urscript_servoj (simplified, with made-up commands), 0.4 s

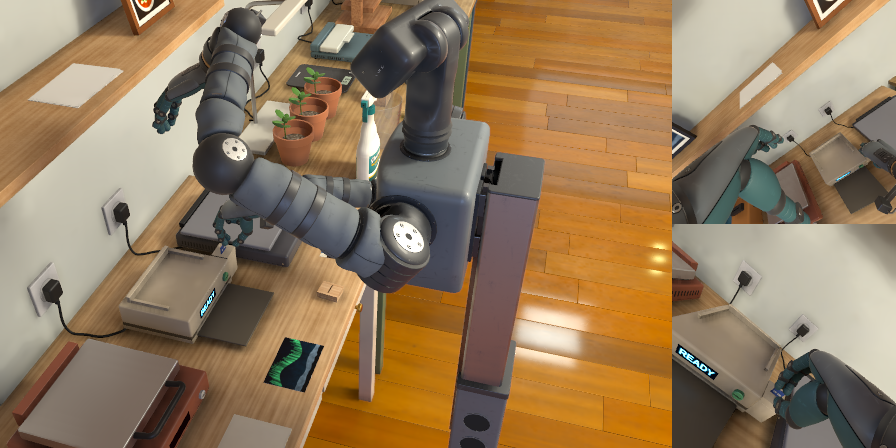R joints 11 25 -21 103 8 -56 24, 509 -176 122, 24 0 -97, 97 6 23, 8, tips 15 36 123, 23 59 124, 6 60 124, -10 41 59, -22 40 54. L joints 123 15 -81 86 -94 97 -109, 454 -12 525, 0 0 -100, -100 0 0, 96, tips 15 12 123, 21 -106 124, 4 -106 125, -13 -107 122, -28 -104 102. Torso joints 806. Camera -91 949 1158, 23 -75 -62, -96 -29 -1
right: servoj([0.1906, 0.4373, -0.3592, 1.7973, 0.1317, -0.9834, 0.4274])
right: rq_move(234)
right: set_thumb([0.015, 0.036, 0.123])
right: set_index([0.023, 0.059, 0.124])
right: set_middle([0.006, 0.060, 0.124])
right: set_ring([-0.010, 0.041, 0.059])
right: set_little([-0.022, 0.040, 0.054])
left: servoj([2.1500, 0.2632, -1.4207, 1.5049, -1.6453, 1.6985, -1.9106])
left: rq_move(0)
left: set_thumb([0.015, 0.012, 0.123])
left: set_index([0.021, -0.106, 0.124])
left: set_middle([0.004, -0.106, 0.125])
left: set_ring([-0.013, -0.107, 0.122])
left: set_little([-0.028, -0.104, 0.102])
set_torso([0.806])

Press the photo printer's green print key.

right: servoj([-0.1928, 0.3121, -0.3063, 1.9612, -0.3055, -0.6940, 0.6065])
right: rq_move(220)
right: set_thumb([0.015, 0.032, 0.124])
right: set_index([0.023, 0.061, 0.125])
right: set_middle([0.006, 0.061, 0.125])
right: set_ring([-0.010, 0.040, 0.063])
right: set_little([-0.022, 0.040, 0.057])
left: servoj([2.1483, 0.2627, -1.4221, 1.5018, -1.6471, 1.6966, -1.9131])
